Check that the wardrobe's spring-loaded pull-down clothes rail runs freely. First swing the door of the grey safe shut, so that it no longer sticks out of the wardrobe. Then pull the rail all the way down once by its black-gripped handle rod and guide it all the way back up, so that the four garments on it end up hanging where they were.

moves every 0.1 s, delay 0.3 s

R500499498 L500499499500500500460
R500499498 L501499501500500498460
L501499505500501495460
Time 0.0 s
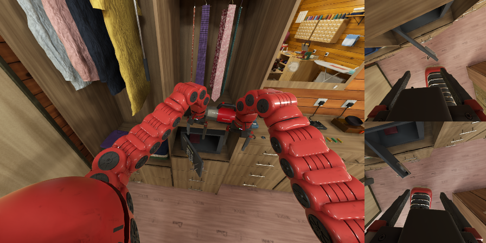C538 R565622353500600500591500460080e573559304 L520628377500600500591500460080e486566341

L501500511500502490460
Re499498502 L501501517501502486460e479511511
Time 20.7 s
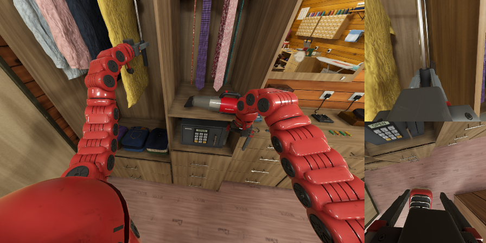C539 R565622352500600500591500460080e574558303 L451520439530490595595500470024e429563340

hold
L501498498
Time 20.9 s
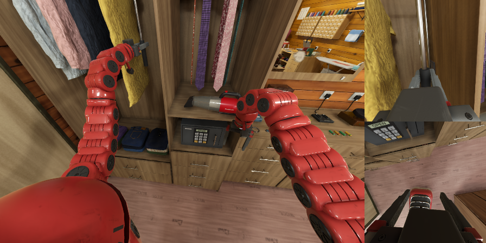C539 R565622352500600500591500460080e573558304 L451520439530490595595500470024e429563340

hold
hold
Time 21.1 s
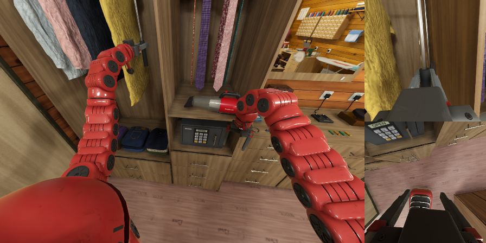C539 R565622353500600500591500460080e573558304 L451520439530490595595500470024e429563340

hold
L501498498500500500536
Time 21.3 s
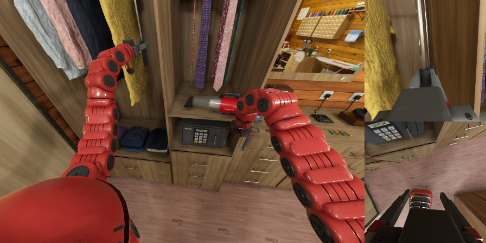C539 R565622353500600500591500460080e573558304 L451520440530491595595500470024e429563340

hold
hold
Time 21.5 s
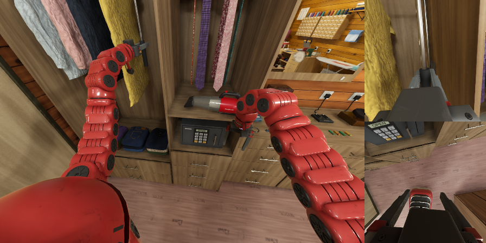C539 R565622353500600500591500460080e573558304 L451520440530490595595500470024e429563340

hold
hold
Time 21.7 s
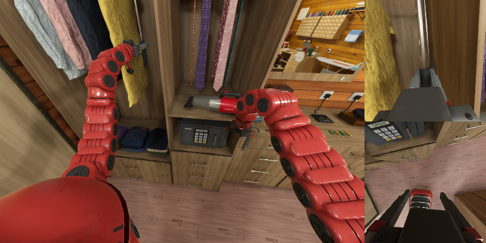C539 R565622353500600500591500460080e573558304 L451520440530490595595500470028e429563340

hold
L500498495501500500500
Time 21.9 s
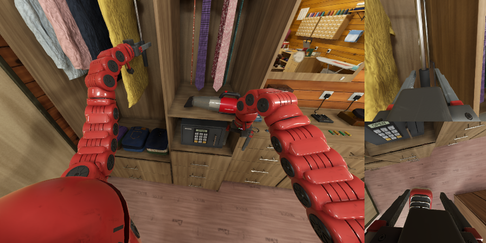C538 R565622353500600500591500460080e573558304 L451520440530490595595500470057e429563341

L498495488504500499500
L496496478507500498500
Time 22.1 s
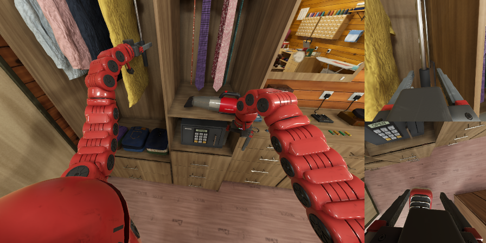C539 R565622353500600500591500460080e573558304 L451520440530491595595500470060e429563340

L492501465509500497500
L488511456509500497500
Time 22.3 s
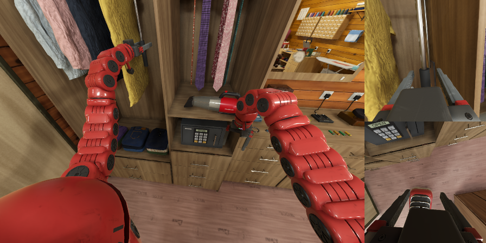C539 R565622353500600500591500460080e573558304 L451520440530490595595500470060e429563340

L486518452
L487520456
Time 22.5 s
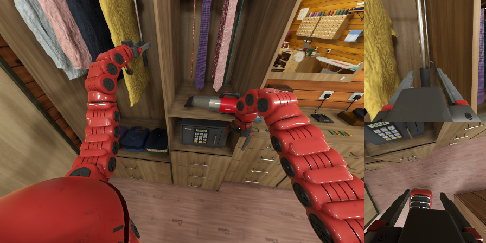C538 R565622353500600500591500460080e573558304 L450520438530488595595500470060e429567340

L491517466
L495511477
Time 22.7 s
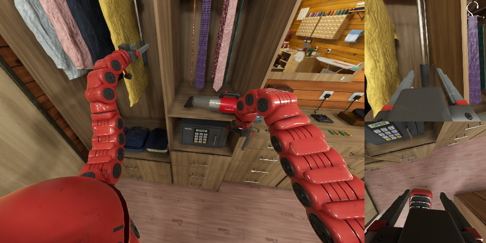C538 R565622353500600500591500460080e573558304 L448522429529481594596499470060e431577338

L498505488
hold
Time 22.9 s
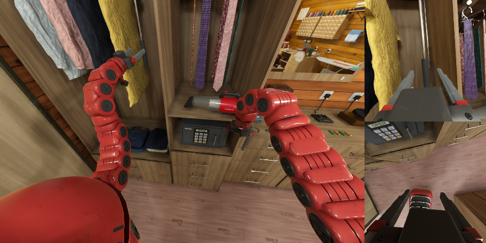C538 R565622353500600500591500460080e573558304 L445526420528478593596499471060e433585336

hold
hold
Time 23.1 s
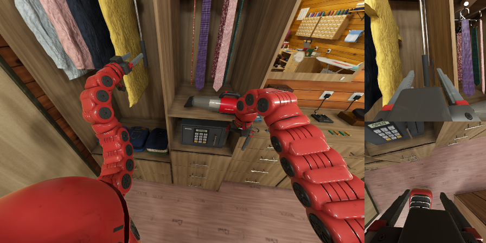C538 R565622353500600500591500460080e573558305 L443529416528478593596499471060e433589334

hold
hold
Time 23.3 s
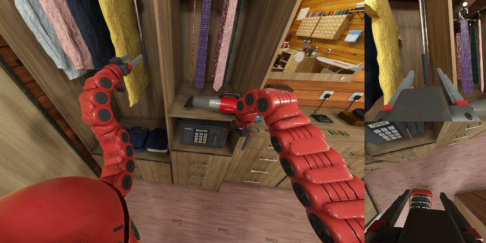C538 R565622353500600500591500460080e573558305 L443529415529478593596500470060e433589334

hold
hold
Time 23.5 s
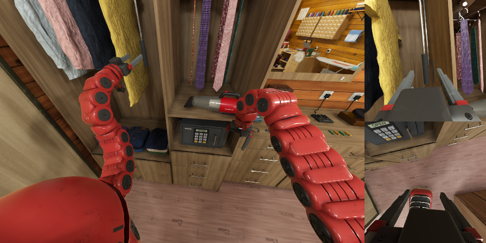C538 R565622353500600500591500460080e573558304 L443529415529478593595500470060e433589334

hold
hold
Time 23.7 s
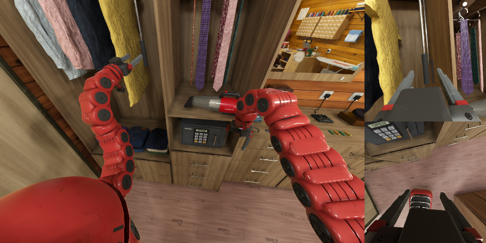C538 R565622353500600500591500460080e573558304 L443529415529478593595500470060e433589334

hold
hold
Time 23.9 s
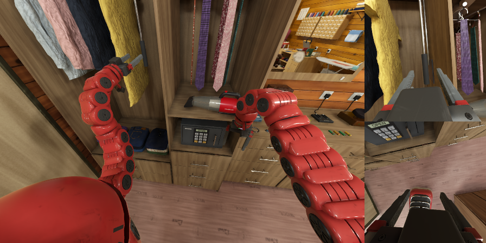C538 R565622353500600500591500460080e573558304 L443529415529478593595500470060e433589334

hold
hold
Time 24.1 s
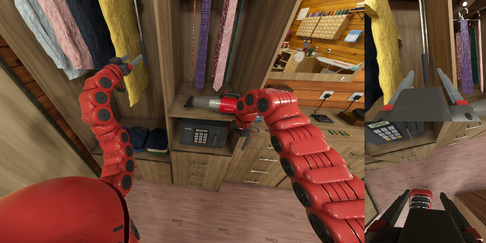C538 R565622353500600500591500460080e573558304 L443529415529478593595500470060e433589334

done
